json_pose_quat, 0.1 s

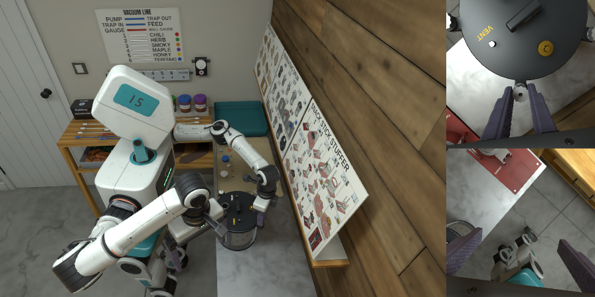R 359 -338 1294, 0 0 -100, -72 -70 0, 128. L 535 -49 1062, 0 0 -100, 33 94 0, 25. Base. Camera 481 -702 1997, -11 75 -66, 99 15 -1
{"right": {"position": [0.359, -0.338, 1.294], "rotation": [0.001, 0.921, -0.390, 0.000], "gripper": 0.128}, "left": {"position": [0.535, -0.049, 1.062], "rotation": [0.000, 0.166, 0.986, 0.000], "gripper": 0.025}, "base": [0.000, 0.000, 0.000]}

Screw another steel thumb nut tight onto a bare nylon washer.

{"right": {"position": [0.359, -0.338, 1.295]}, "left": {"position": [0.534, -0.049, 1.056], "gripper": 0.000}}
